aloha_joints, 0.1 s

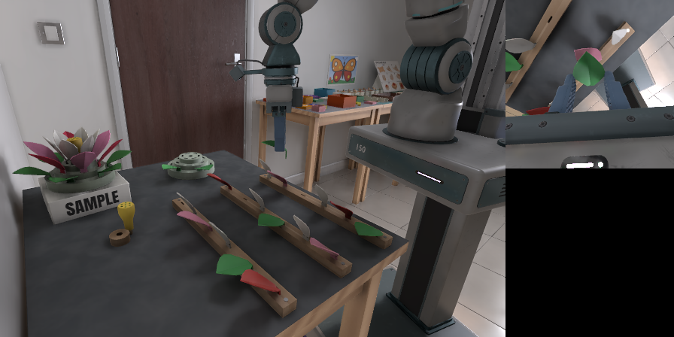R joints -1 20 -8 129 7 35 17, 425 -33 906, -6 2 -100, -48 -88 1, 36. Torso joints 513. Base. Camera 700 497 1080, -35 -86 -37, -93 36 2
[-0.024, 0.352, -0.141, 2.246, 0.116, 0.609, 0.298, 0.33, 0.513, 0.000, 0.000, 0.000]

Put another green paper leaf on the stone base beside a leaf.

[-0.034, 0.373, -0.217, 2.215, 0.178, 0.611, 0.507, 0.30, 0.513, 0.000, 0.000, 0.000]
